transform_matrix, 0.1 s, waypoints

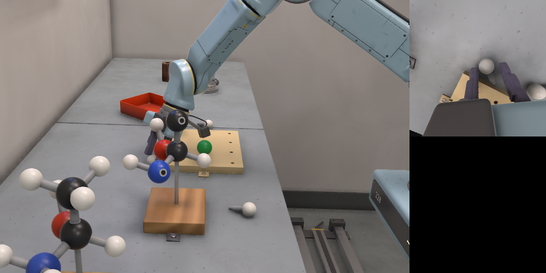R 660 -158 29, 32 24 -92, 64 -77 2, 36. Base. Camera 554 819 475, 0 -93 -37, -100 -1 3
matrix: 0.700 0.637 0.322 0.660 0.590 -0.770 0.241 -0.158 0.401 0.021 -0.916 0.029; gripper: 0.036
base: 0.000 0.000 0.000

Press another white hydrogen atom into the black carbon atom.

matrix: 0.710 0.624 0.328 0.665 0.578 -0.781 0.235 -0.156 0.403 0.023 -0.915 0.019
